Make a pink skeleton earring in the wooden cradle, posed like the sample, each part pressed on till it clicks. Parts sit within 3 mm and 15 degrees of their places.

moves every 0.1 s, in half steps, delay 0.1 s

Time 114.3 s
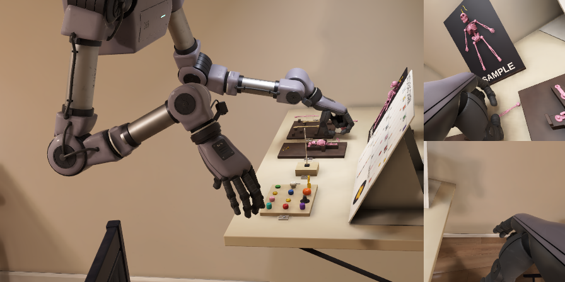C518 R501639578498597524569519430096t515488623i526605624m505606625r484606622l460602603e412616607 L585676764508600501401508491006t516468608i522439610m505456574r489460566l473462559e477611761

L499516496
L499512502
L500510500
L500508500
L500508500t500499500
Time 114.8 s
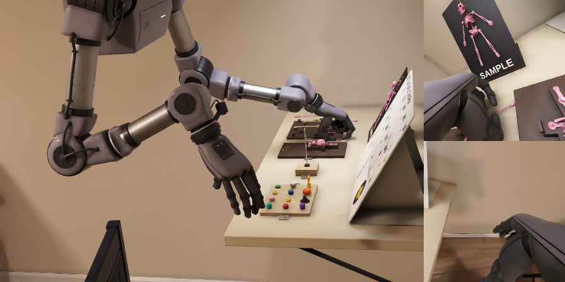C518 R501639578498597524569519430096t515488623i526605624m505606625r484606622l460602603e412616607 L585680763508600501401508485006t516469608i522439610m505456574r489460566l473462559e478613756

hold
Lt499499501
hold
Lt499499502
Li500502500
L498504499t500496501i500505500
L497502501
Li499505500
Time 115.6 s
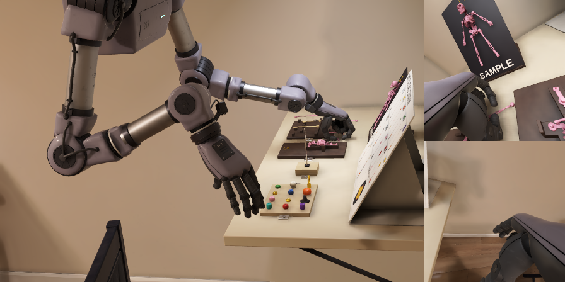C518 R501639578498597524569519430096t515488623i526605624m505606625r484606622l460602603e412616607 L585680763508600501401508485004t515467608i522441610m505456574r489460566l473462559e478613756

Lt500497500i499505500
Li500505500
Lt500497501i500505500
Lt500497501
L500496500t500500499i500502498
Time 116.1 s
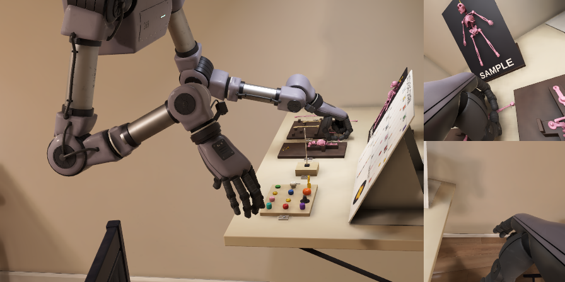C518 R501639578498597524569519430096t515488623i526605624m505606625r484606622l460602603e412616607 L585680763508600501401508485000t515463608i521448610m505456574r489460566l473462559e478613756

L498492499t501497498i500504497m500500498r500500498l500500499
L500486500m500500497r500500497l500500497
L500482500t501494498i500505498m500500497r500500497
L500480500t501494497i499505497m500500497r500500497l500500498
L500480500t501493497i499506497m500500497r500500497l500500498
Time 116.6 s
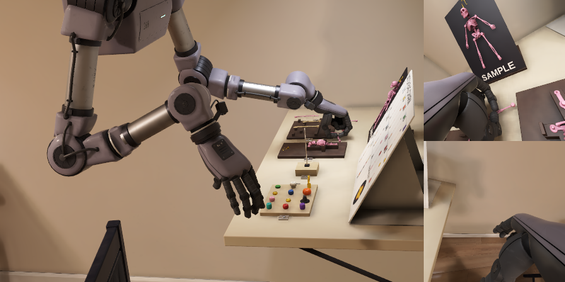C518 R501639578498597524569519430096t515488623i526605624m505606625r484606622l460602603e412616607 L585677763508600501401509485000t515463608i521449610m505456571r489459563l473462556e477612758

Lm500500497r500500497l500500498
L500496500
Lm500500497r500499497l500499498
hold
L500496500
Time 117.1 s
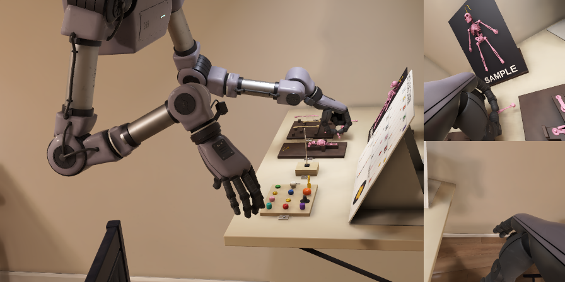C518 R501639578498597524569519430096t515488623i526605624m505606625r484606622l460602603e412616607 L585674763508600501401508485000t515463609i521449610m505456567r488459559l473462554e477612759

L498480499501498498500m500499497r500499498l500499498
L496460499501494498500
L489446494501488492500
L482442492503480486500
L475458487502474482500
